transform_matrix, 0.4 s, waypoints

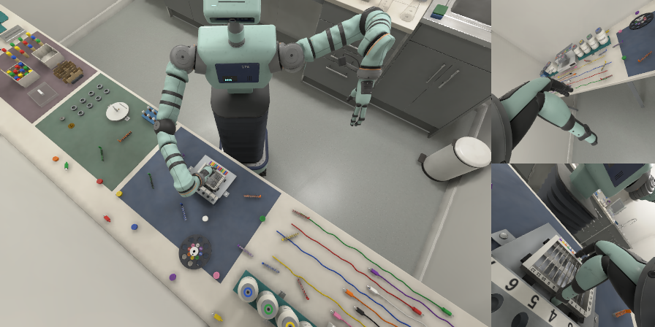R 503 -142 28, -5 7 -100, -81 58 8, 58, tips 12 -9 104, 12 86 104, 5 37 56. L 395 399 378, 0 0 -100, -100 0 0, 81, tips 13 10 103, 18 -89 104, 3 -90 105. Base. Camera 847 49 1012, -38 -2 -92, 0 100 -2
right matrix: -0.586 -0.808 -0.055 0.503 -0.810 0.583 0.068 -0.142 -0.023 0.085 -0.996 0.028; gripper: 0.058; thumb: 0.012 -0.009 0.104; index: 0.012 0.086 0.104; middle: 0.005 0.037 0.056
left matrix: 0.001 -1.000 0.000 0.395 -1.000 -0.001 -0.001 0.399 0.001 0.000 -1.000 0.378; gripper: 0.081; thumb: 0.013 0.010 0.103; index: 0.018 -0.089 0.104; middle: 0.003 -0.090 0.105
base: 0.000 0.000 0.000

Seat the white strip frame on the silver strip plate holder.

right matrix: -0.590 -0.805 -0.069 0.505 -0.807 0.589 0.033 -0.142 0.014 0.075 -0.997 0.024; gripper: 0.043; thumb: 0.012 -0.001 0.106; index: 0.013 0.078 0.106
left matrix: 0.001 -1.000 0.001 0.395 -1.000 -0.001 0.000 0.399 0.000 -0.001 -1.000 0.378
